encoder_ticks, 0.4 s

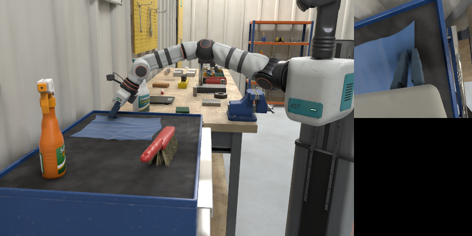R joints -42 119 53 -51 39 14, 491 -583 977, 40 -37 -84, -68 -73 0, 12. Torso joints 727. Camera 1052 485 1286, -62 -74 -26, -77 64 1
1571,3407,2650,1469,2495,2205,12,727

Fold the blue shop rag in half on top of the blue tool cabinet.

1553,3425,2648,1486,2494,2213,12,727
